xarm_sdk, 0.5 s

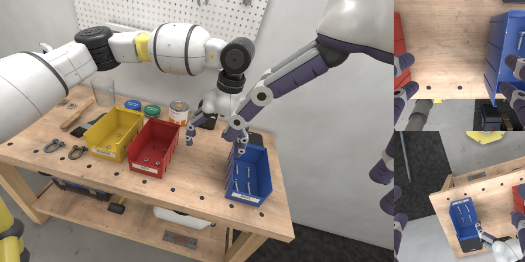R 571 -120 1356, 0 1 -100, -40 92 0, 202, tips 29 -117 235, 29 116 235, -29 116 235, -29 -116 235. L 734 170 1058, 3 -1 -100, 63 -78 2, 161, tips 29 93 235, 29 -93 235, -29 -93 235, -29 93 235. Camera 285 -151 1532, 57 54 -62, 77 -62 16
right.set_servo_cartesian([571.2, -120.2, 1355.9, 179.7, 0.1, -156.3])
right.set_gripper_position(850)
right.move_thumb(29.5, -116.6, 234.6)
right.move_index(29.5, 116.4, 234.7)
right.move_middle(-29.5, 116.4, 234.7)
right.move_ring(-29.5, -116.4, 234.7)
left.set_servo_cartesian([733.9, 170.4, 1057.5, 178.8, -0.9, 39.2])
left.set_gripper_position(678)
left.move_thumb(29.5, 93.4, 235.2)
left.move_index(29.5, -93.0, 234.8)
left.move_middle(-29.5, -93.0, 234.8)
left.move_ring(-29.5, 93.2, 234.7)

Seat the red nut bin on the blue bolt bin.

right.set_servo_cartesian([571.4, -120.4, 1356.0, 179.9, 0.0, -156.3])
right.move_index(29.5, 116.3, 234.7)
right.move_middle(-29.5, 116.3, 234.7)
right.move_ring(-29.5, -116.3, 234.7)
left.set_servo_cartesian([658.4, 266.8, 1055.1, 180.1, 0.2, 39.2])
left.set_gripper_position(679)
left.move_thumb(29.5, 93.3, 235.2)
left.move_index(29.5, -93.4, 234.8)
left.move_middle(-29.5, -93.4, 234.7)
left.move_ring(-29.5, 92.8, 234.7)
